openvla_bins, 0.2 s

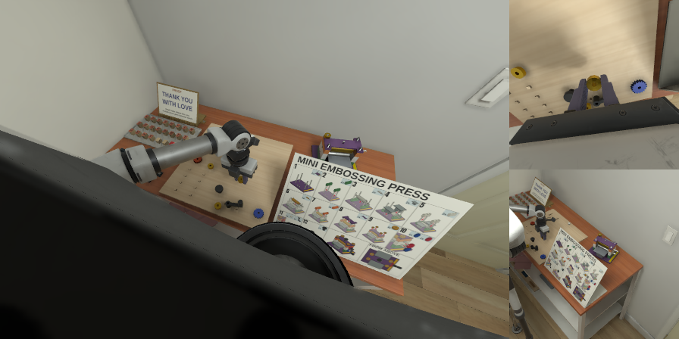R -50 35 648, 0 56 83, 91 34 -23, 25. Base. Head 22 56. Camera 640, 0 -56 -83

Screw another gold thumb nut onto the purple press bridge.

151 101 121 128 124 122 27 128 128 128 128 128
